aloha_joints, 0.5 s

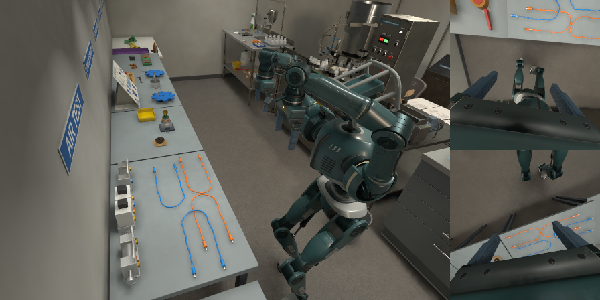R joints 159 38 -121 92 -40 106 -134, 356 -213 453, 0 0 -100, 0 100 0, 110. L joints 160 17 -130 71 -28 107 -142, 390 138 502, 0 0 -100, 0 -100 0, 110. Torso joints 403. Base. Camera 740 815 952, -18 -80 -58, -98 18 5
[2.791, 0.303, -2.265, 1.237, -0.484, 1.863, -2.471, 1.00, 2.768, 0.669, -2.113, 1.602, -0.692, 1.856, -2.338, 1.00, 0.403, 0.000, 0.000, 0.000]

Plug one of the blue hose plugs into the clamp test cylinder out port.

[2.792, 0.306, -2.266, 1.238, -0.483, 1.864, -2.472, 1.00, 2.768, 0.667, -2.112, 1.601, -0.690, 1.857, -2.337, 1.00, 0.403, 0.129, 0.009, 0.227]
